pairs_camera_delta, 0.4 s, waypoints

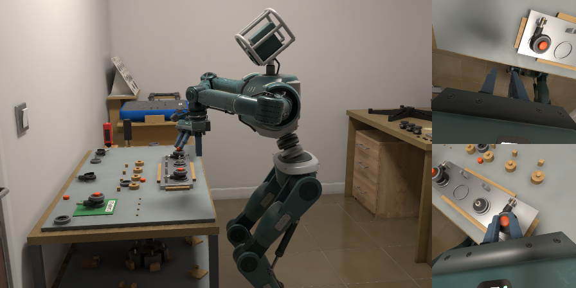R -167 6 2015, -41 85 -32, -77 -14 62, 20. L -63 28 1618, 3 97 25, -10 -24 96, 31. Base. Camera 585, -2 -97 -24

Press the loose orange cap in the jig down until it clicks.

R: position x=+0 y=+7 z=+2 grip=-20 | L: position x=+0 y=+0 z=+0
